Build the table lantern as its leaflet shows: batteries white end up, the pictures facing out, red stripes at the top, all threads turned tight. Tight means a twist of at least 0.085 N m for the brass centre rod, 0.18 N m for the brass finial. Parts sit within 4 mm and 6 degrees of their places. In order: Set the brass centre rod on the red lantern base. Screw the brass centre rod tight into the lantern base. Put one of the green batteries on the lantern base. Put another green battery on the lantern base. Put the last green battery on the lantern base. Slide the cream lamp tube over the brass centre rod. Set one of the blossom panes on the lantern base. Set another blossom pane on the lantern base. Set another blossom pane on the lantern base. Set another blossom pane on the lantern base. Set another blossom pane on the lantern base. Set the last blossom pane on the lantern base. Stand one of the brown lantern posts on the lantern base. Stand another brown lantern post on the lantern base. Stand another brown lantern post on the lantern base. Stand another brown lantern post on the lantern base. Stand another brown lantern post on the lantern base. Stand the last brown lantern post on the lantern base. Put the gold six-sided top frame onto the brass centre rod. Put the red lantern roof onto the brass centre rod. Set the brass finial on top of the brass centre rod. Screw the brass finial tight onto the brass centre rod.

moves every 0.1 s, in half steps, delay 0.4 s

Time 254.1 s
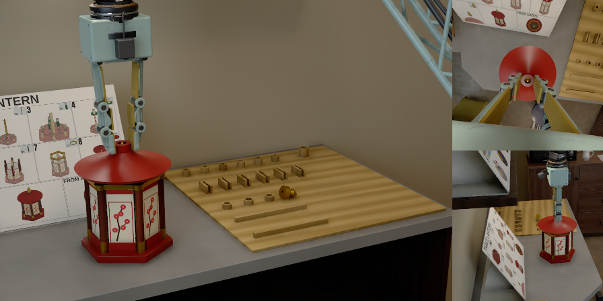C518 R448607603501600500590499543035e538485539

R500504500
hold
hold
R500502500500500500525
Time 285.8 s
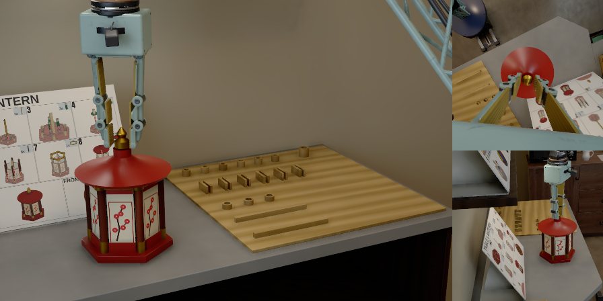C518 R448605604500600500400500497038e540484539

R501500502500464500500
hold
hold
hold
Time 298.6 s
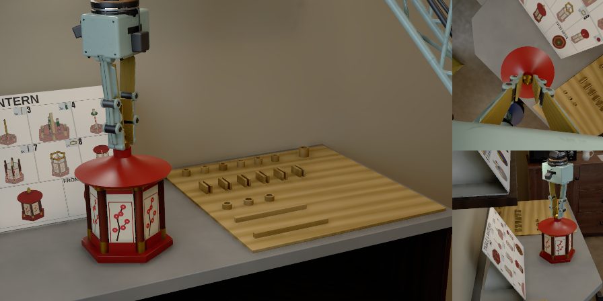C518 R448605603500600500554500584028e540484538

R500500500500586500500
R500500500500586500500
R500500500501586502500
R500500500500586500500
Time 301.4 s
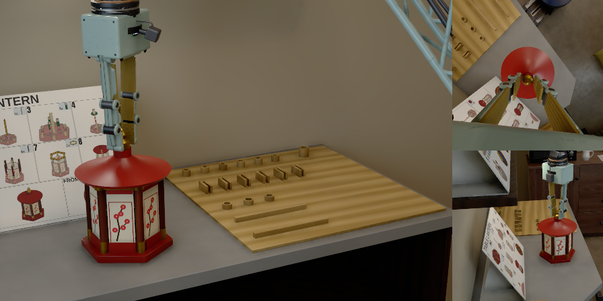C518 R448605603500600500463500407039e540484538

R500500500500416500500
R500500500500416500500
R500500500500416500500
R500500500500416500500
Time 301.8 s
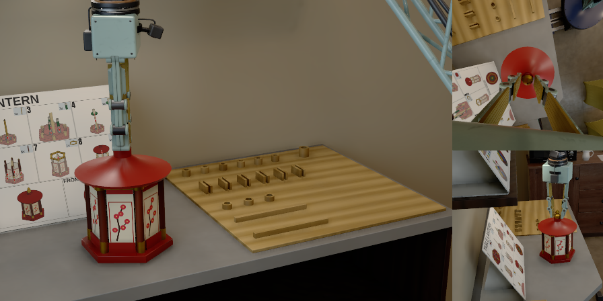C518 R448605603500600500511500401039e540484538

R500500500502416499500
R500500500502418499500
R500500500500418500500
R500500500500418500500
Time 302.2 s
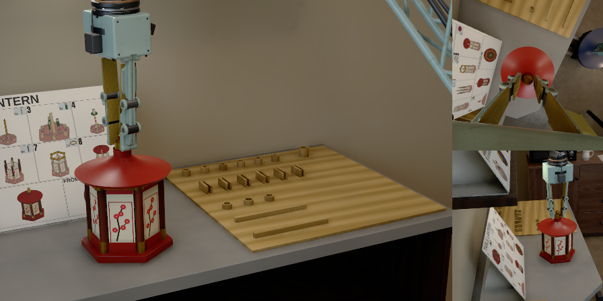C518 R448605603500600500572500431039e540484539

R500500500500416500500
R500500500500416500500
R500500500500416500500
R500500500500416500500
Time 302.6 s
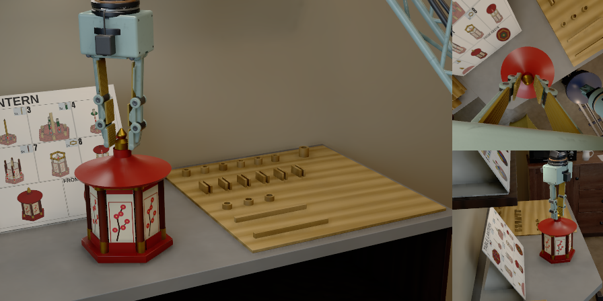C518 R448605604500600500599501484039e540484538

R500500500502416499500
R500500500502418499500
R499500498500418500500
R500500500500416500500
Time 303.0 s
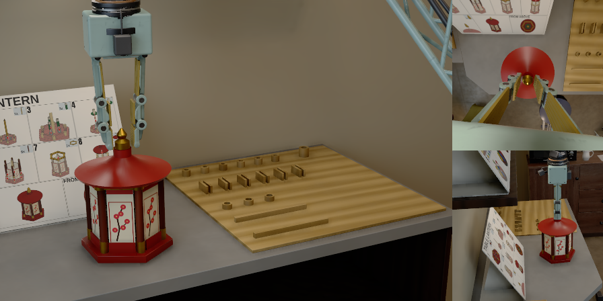C518 R448605603499600500590501544039e540484538

R501500502500416500500
R500500500502416499500
R500500500502416499500
R500500500500418500500
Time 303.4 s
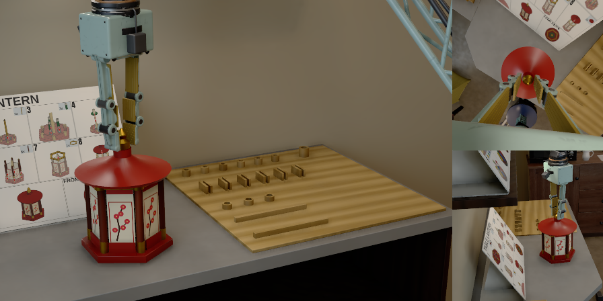C518 R448605603499600500555500583039e540484538

R501500502499418498500
R500500500500418500500
R499500498500416500500
R500500500500416500500
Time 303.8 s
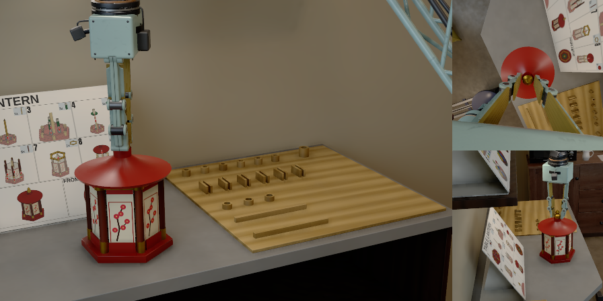C518 R448605603499600500489500599039e540484538

R498500501500416500500
R500502500502418499500
R502500499502426499500
R500500500500458500500
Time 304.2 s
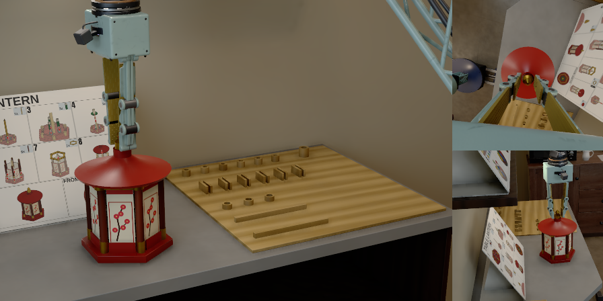C518 R448605603500600500434500575039e540484539

R500500500500486500500
R500500500
hold
R501500502500502500461
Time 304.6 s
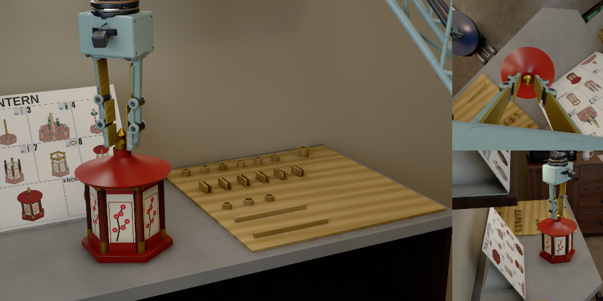C518 R448605603500600500407500537039e540484538

hold
R500500500
hold
hold
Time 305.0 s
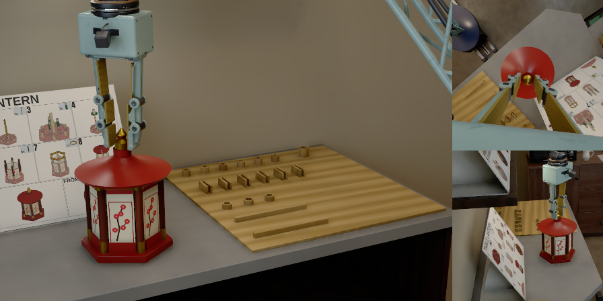C518 R448605603500600500406500535039e540484538

hold
R500500500500510500500
R500500500500540500500
R500500500500568500500
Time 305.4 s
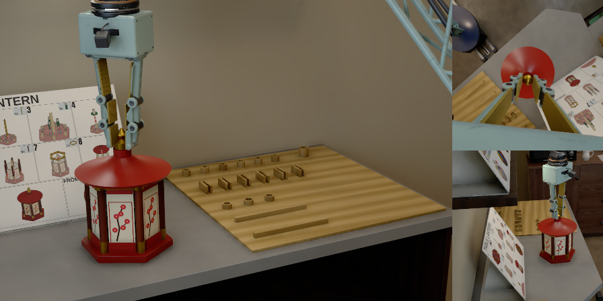C518 R448605603500600500406500535028e540484538

R500500500500582500500
R500500500500584500500
R500500500498584501500
R500500500498584501500
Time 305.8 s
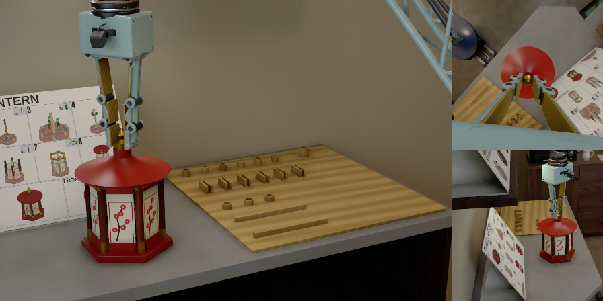C518 R448605603500600501415500552028e540484538

R500500500500584500500
R499500498500584500500
R500500500500584500500
R500500500500582500500
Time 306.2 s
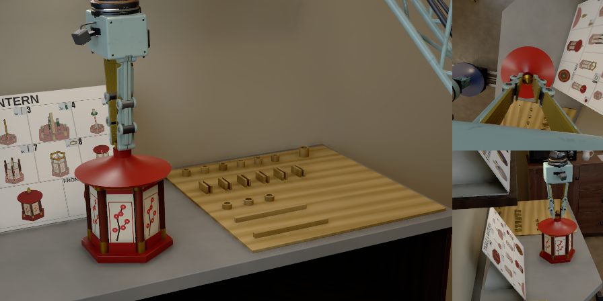C518 R448605604500600500460500592028e539484538

R500500500500582500500
R500500500501584502500
R500500500501584502500
R500500500500584500500
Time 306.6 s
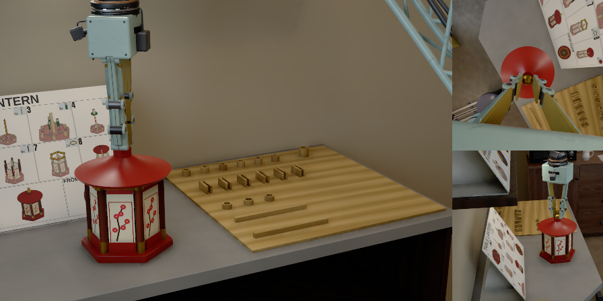C518 R448605603500600500527500596028e539484538

R498500501498582501500
R500500500498584501500
R500500500501584502500
R500500500501584502500
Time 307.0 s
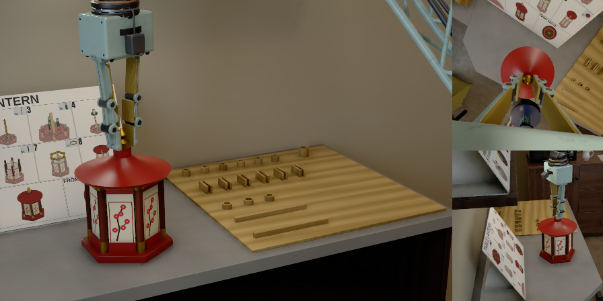C518 R448605603500600501577499563028e539484538

R500500500501584502500
R500500500498584501500
R500500500499584503500
R500500500501584502500
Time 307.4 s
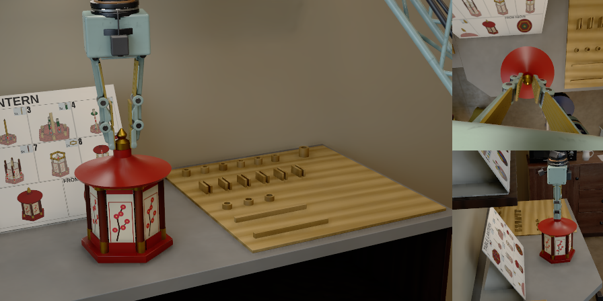C518 R448605603500600501600500507028e539484538

R500500500500584500500
R500500500500584500500
R500500500500584500500
R500500500500586500500
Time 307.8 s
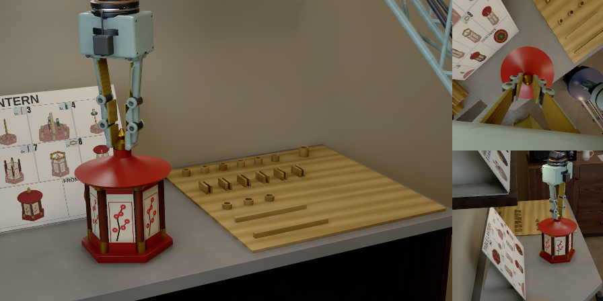C518 R448605603500600500586500450028e539484539

R500500500500586500500
R500500500501586502500
R500500500501586502500
R500500500500586500500
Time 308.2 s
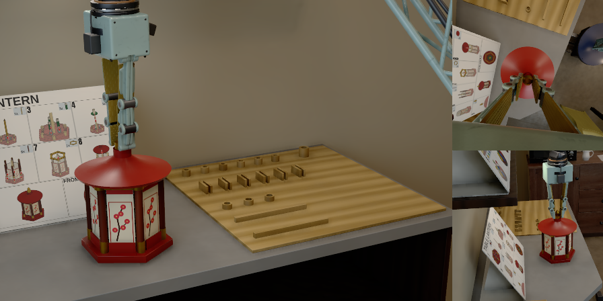C518 R448605603500600500542500409028e539484539

R500500500500580500500
R500500500500552500500
hold
R500500500500506500500
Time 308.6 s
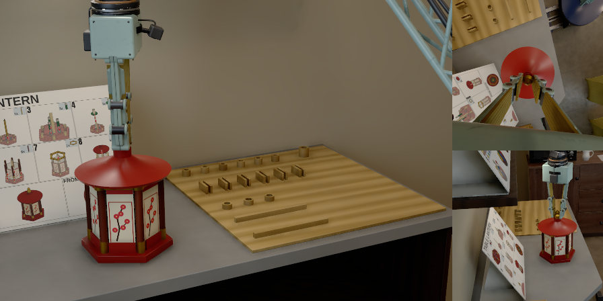C518 R448605603500600500483500401028e540484538

hold
hold
R500500500500502500540
R500500500500502500540
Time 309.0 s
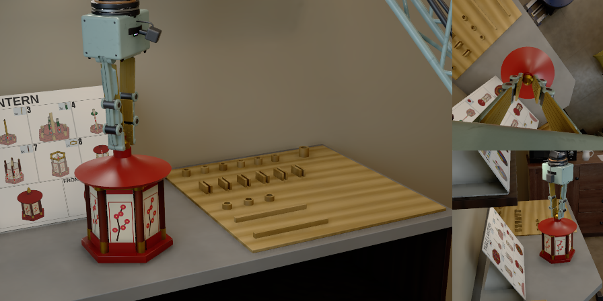C518 R448605603500600500461500408029e540484538

R500500500500500500540
R500500500500500500540
hold
hold
hold
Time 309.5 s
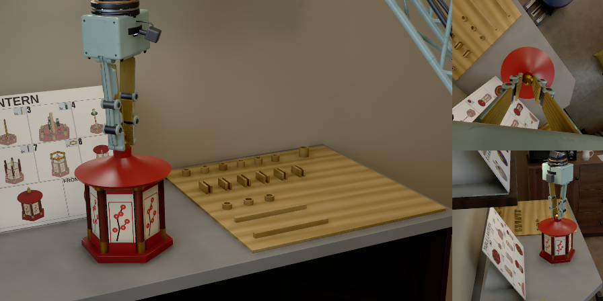C518 R448605603500600500461500408041e539484539

hold
R500498500
R500490500
R500478500
R500462500
R505448496
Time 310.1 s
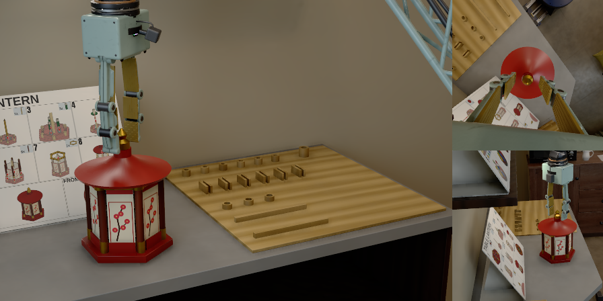C518 R448605603500600500461500408070e539484539

R526444481500494500500
R552444460500486500500
R580454440500478500500
R593466429499476498500
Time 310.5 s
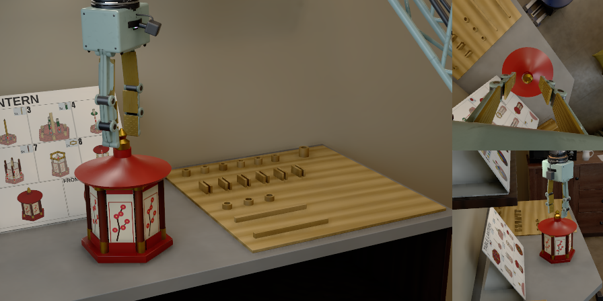C518 R448600603500600500461500408070e541482537

R594474431499476498500
R580478440498478496500
R557484457496484497500
R535492475496492495500
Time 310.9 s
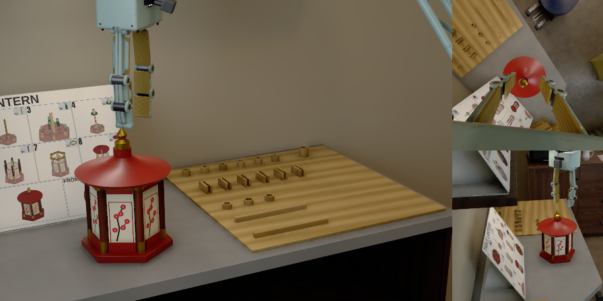C518 R460590594499600501472501404070e556470527

R515498490
hold
R500502500
R500500500499498498500
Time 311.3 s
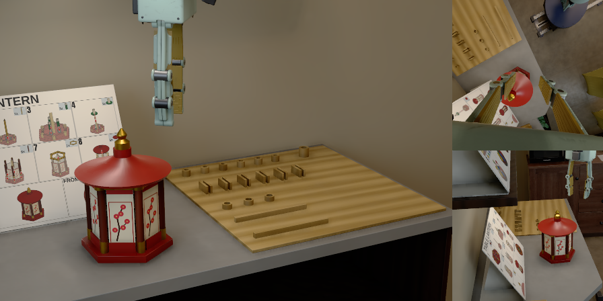C518 R474586584498600502484501401070e567463519

hold
R500500500500500500500
hold
hold
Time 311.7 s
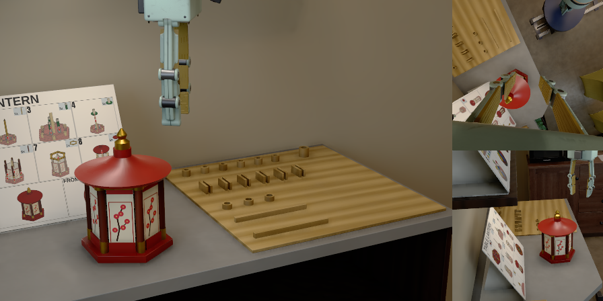C518 R476585583500600500485500401070e568462518

hold
hold
hold
hold
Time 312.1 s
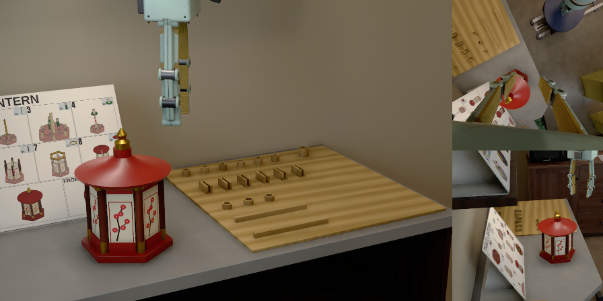C518 R476585583500600500486500401070e568462518

hold
hold
hold
hold
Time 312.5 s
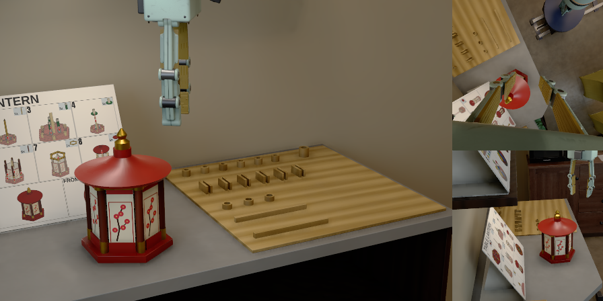C518 R476585583500600500486500401070e568462518

done
